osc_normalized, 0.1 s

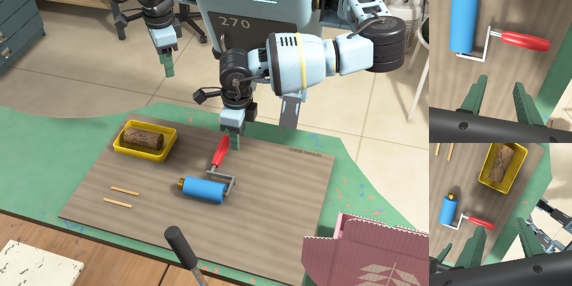R 438 -110 280, -1 0 -100, -78 -62 1, 46. L 495 86 142, -1 -1 -100, -100 -3 1, 40. Base. Camera 1274 377 991, -63 -29 -72, -35 93 -7

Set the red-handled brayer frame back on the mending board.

done
